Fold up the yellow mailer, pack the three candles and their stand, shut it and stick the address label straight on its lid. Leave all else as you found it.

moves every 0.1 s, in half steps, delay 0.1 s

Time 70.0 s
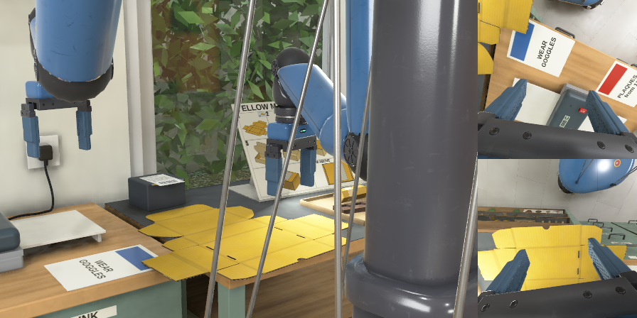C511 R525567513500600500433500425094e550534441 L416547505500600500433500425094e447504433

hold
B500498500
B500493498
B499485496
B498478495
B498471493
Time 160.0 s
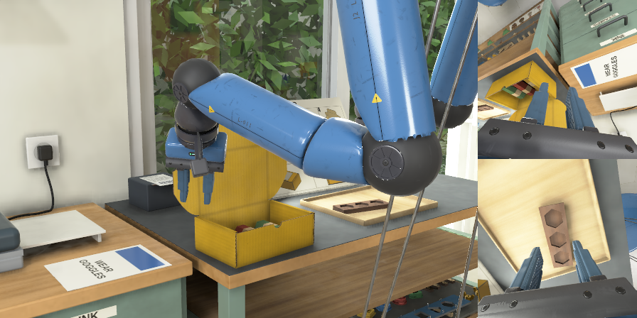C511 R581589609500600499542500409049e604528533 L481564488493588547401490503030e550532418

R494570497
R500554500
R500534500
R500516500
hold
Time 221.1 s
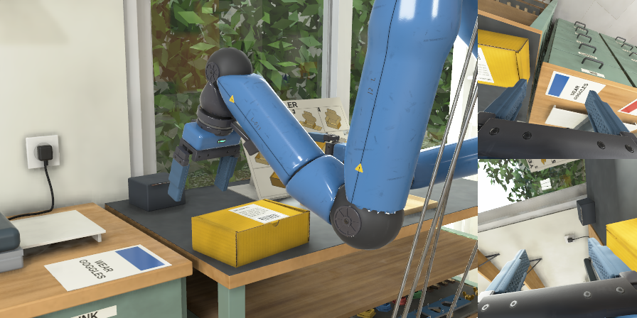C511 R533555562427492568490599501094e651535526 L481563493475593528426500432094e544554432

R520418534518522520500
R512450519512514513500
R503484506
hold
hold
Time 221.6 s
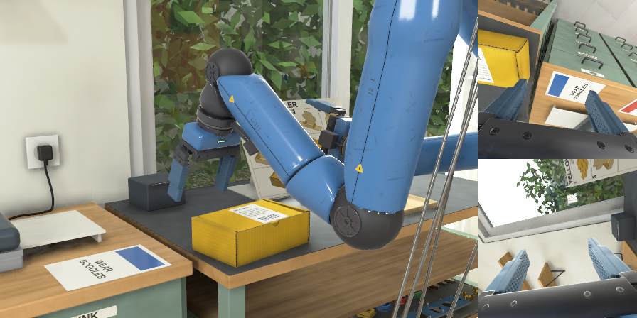C511 R536541567438477575480597513094e650536521 L481563493475593528426500432094e544554432

hold
hold
hold
hold
hold
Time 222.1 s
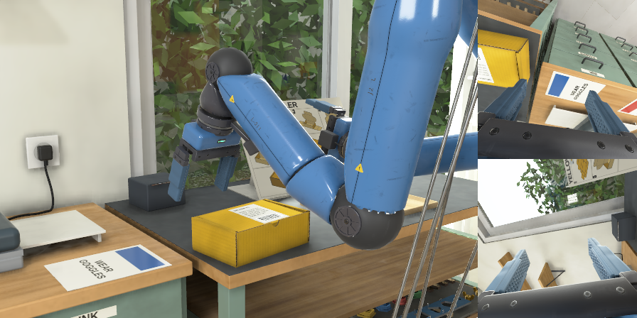C511 R536541567438477575480597513094e650536521 L481563493475593528426500432094e544554432

hold
hold
hold
hold
hold
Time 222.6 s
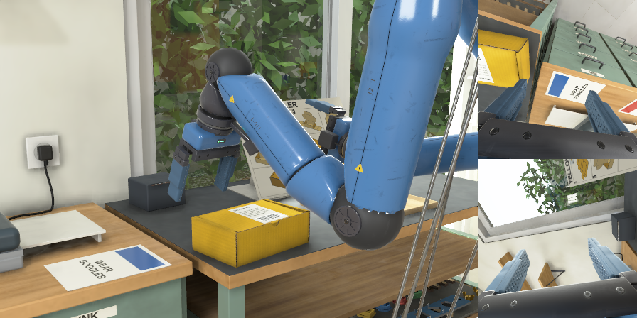C511 R536541567438477575480597513094e650536521 L481563493475593528426500432094e544554432

done
